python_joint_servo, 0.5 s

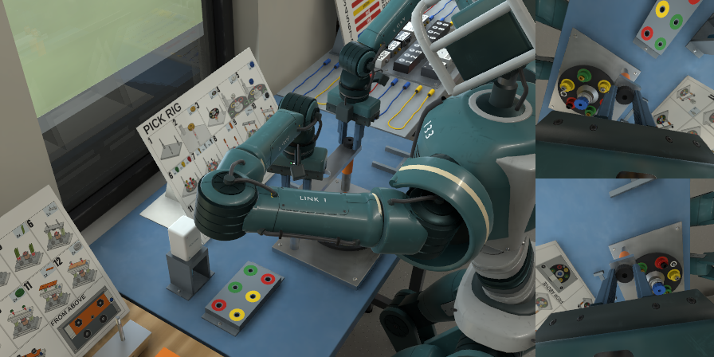R joints 135 28 -131 124 -63 58 168, 351 -116 959, 0 0 -100, -100 8 0, 28. L joints 103 40 -97 124 -81 86 -168, 349 120 958, 0 0 -100, 94 33 0, 28. Torso joints 355. Base. Camera -139 934 1780, 44 -64 -63, -83 -56 -1
right.servo_j([2.348, 0.485, -2.290, 2.160, -1.091, 1.010, 2.933])
right.gripper.move(0.028)
left.servo_j([1.799, 0.703, -1.687, 2.171, -1.413, 1.501, -2.924])
left.gripper.move(0.028)
torso.move(0.355)
base.move(0.000, 0.000, 0.000)

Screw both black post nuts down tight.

right.servo_j([2.347, 0.485, -2.289, 2.159, -1.091, 1.010, 2.934])
right.gripper.move(0.039)
left.servo_j([1.799, 0.702, -1.687, 2.173, -1.413, 1.500, -2.929])
left.gripper.move(0.043)
